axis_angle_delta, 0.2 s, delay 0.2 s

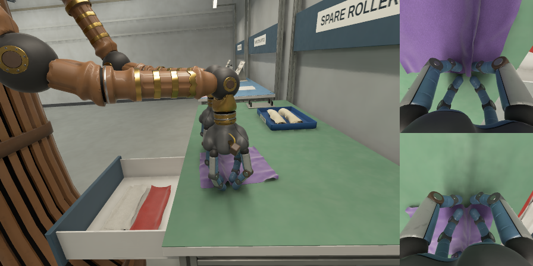R 683 -85 837, 1 -5 -100, -80 60 -4, 32, tips 0 -27 179, 25 0 178, 0 25 177, -24 0 177. L 656 156 837, -1 6 -100, -60 -80 -4, 35, tips 0 29 176, 27 0 175, 0 -25 175, -26 0 175. Base. Camera 660 -610 1186, -9 93 -34, 100 7 -7

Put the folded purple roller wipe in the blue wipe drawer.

right position: -0.1 0.2 -0.2; rotation: -0.37 0.91 -0.17 0.1; gripper: 2.1; thumb: 0.0 0.7 0.0; index: -0.7 0.0 0.0; middle: 0.0 -0.4 0.2; ring: 0.3 0.0 0.1
left position: 0.1 -0.3 -0.2; rotation: 0.35 -0.83 0.43 0.2; gripper: 3.1; thumb: 0.0 -0.1 0.0; index: -0.2 0.0 0.0; middle: 0.0 0.2 0.0; ring: 0.2 0.0 0.0
base: 0.0 0.0 0.0
